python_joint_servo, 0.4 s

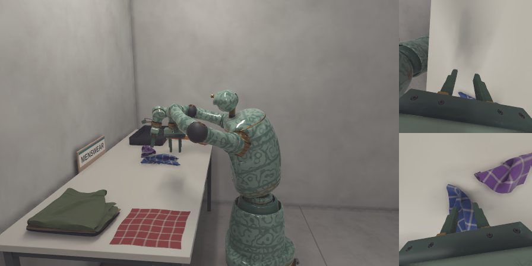R joints 125 16 -94 72 -120 104 18, 677 -73 888, 22 2 -98, 9 -100 0, 34. L joints 143 48 -97 114 157 -120 16, 487 206 945, -1 1 -100, 100 -1 -1, 38. Torso joints 118. Base. Camera 252 1713 1436, 7 -97 -25, -100 -7 0
right.servo_j([2.181, 0.281, -1.636, 1.262, -2.090, 1.817, 0.319])
right.gripper.move(0.034)
left.servo_j([2.489, 0.837, -1.701, 1.985, 2.733, -2.086, 0.278])
left.gripper.move(0.038)
torso.move(0.118)
base.move(0.000, 0.000, 0.000)

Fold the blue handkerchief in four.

right.servo_j([2.220, 0.436, -1.631, 1.506, -2.048, 1.875, 0.304])
left.servo_j([2.443, 0.727, -1.686, 2.024, 2.663, -1.979, 0.353])
